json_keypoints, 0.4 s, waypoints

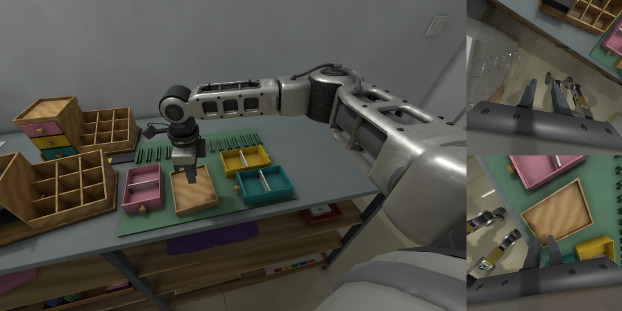R 474 -120 961, 1 0 -100, 90 -44 0, 16. L 399 340 1159, 0 0 -100, 0 -100 0, 30. Base. Head -30 41. Camera 111 -42 1342, 66 -37 -66, -49 -87 0
{"right": {"points": [473.5, -120.7, 1081.0, 458.4, -112.3, 960.9, 490.5, -128.1, 961.1]}, "left": {"points": [399.3, 339.7, 1279.4, 399.4, 314.7, 1159.5, 399.6, 364.7, 1159.4]}, "base": [0.0, 0.0, 0.000], "head": [-0.517, 0.718]}

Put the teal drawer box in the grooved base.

{"right": {"points": [475.6, -119.6, 1080.0, 459.8, -112.0, 960.0, 491.8, -128.1, 960.1]}, "left": {"points": [400.9, 341.0, 1278.4, 400.7, 315.8, 1158.4, 400.9, 365.8, 1158.3]}, "base": [-7.4, 1.4, -0.131]}
